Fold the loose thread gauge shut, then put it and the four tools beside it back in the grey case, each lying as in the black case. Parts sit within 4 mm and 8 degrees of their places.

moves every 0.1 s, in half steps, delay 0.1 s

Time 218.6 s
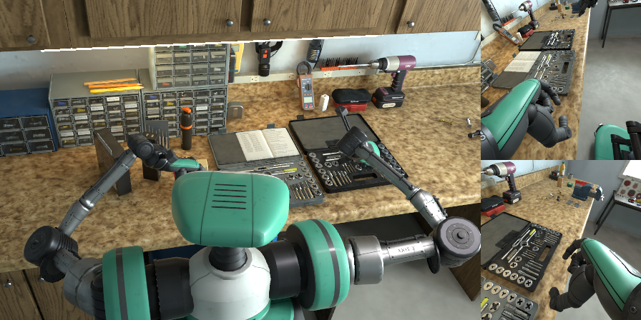C541 R605722504487590541595499531040t515510615i515585616m507544574r490540566l479539559e637697410 L491735473532589468429500430012t518472606i517434608m506456574r490460566l479461559e407735419

hold
hold
hold
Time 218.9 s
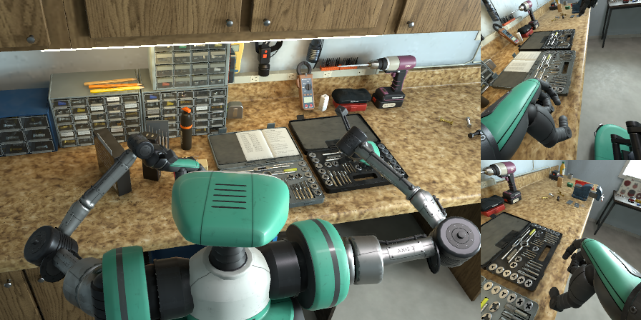C541 R605722504487590541595499531040t515510615i515585616m507544574r490540566l479539559e637697410 L491735473532589468429500430012t518472606i517434608m506456574r490460566l479461559e407735419

done
